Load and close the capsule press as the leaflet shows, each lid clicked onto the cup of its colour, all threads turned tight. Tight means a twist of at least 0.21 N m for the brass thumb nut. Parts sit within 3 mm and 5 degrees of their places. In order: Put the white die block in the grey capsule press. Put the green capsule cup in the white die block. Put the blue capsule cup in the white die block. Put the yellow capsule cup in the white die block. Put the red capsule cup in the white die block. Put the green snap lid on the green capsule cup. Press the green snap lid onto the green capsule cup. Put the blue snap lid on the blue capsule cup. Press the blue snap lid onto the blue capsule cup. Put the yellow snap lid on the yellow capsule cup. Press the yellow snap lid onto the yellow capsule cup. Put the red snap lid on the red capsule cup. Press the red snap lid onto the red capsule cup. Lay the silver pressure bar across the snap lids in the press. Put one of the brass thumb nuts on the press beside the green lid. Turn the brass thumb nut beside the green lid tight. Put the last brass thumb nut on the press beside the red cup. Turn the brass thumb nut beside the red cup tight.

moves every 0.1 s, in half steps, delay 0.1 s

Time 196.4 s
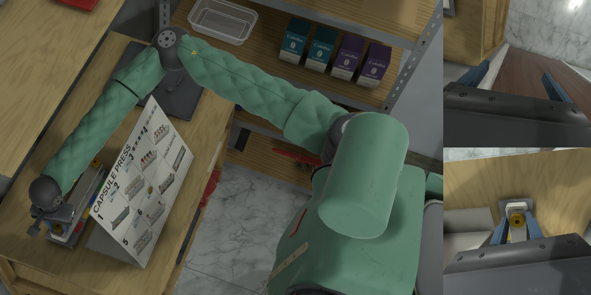C557 R420890421500600500401500488036e499784507 L380859367500600500473500404110e454812264

R503498501500464500500
hold
hold
R503498501500500500464
hold
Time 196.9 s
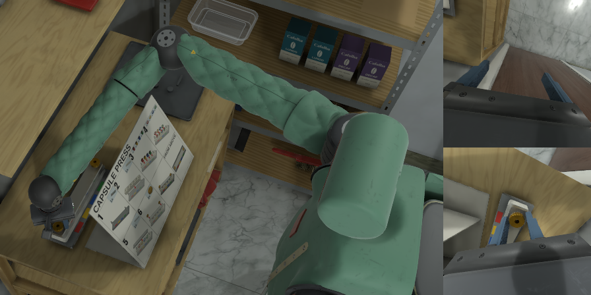C557 R420891421500600500404500472036e499784507 L380859367500600500473500404110e454812264

hold
hold
R503496501
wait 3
R503496501500544500500
R503496501500586500500
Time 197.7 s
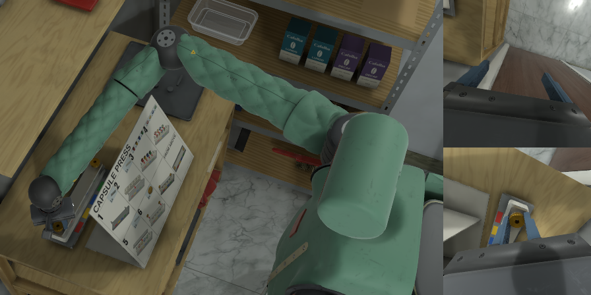C557 R420891421500600500401500485029e499784507 L380859367500600500473500404110e454812264

R503496501500600500500
R503496501500598500500e493516488
R503496501500602500500
R503496501500602500500
R503496501500600500500
